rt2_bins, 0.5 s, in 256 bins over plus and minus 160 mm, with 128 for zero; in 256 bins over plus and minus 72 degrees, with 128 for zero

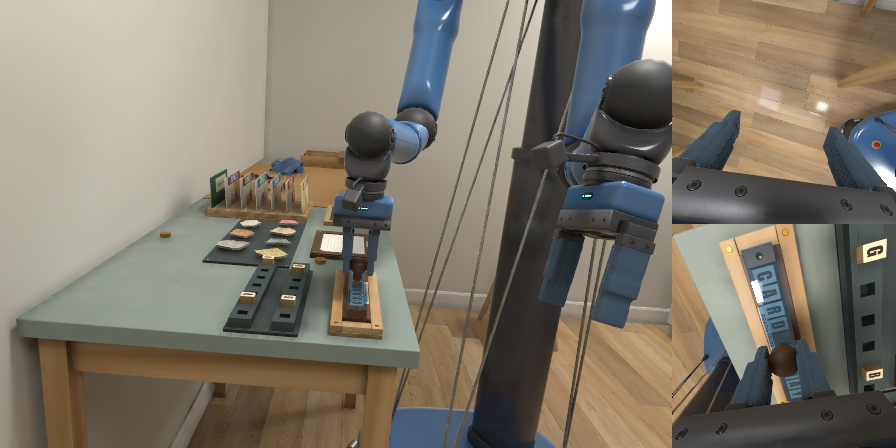R 447 75 71, 0 0 -100, 81 -58 0, 30. L 429 460 161, 31 9 -95, -45 -87 -23, 94. Base. Camera 896 736 348, -50 -83 -25, -86 50 7

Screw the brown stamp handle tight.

0 128 128 128 128 128 131 133 128 128 128 128 128 128 0 128 128 128
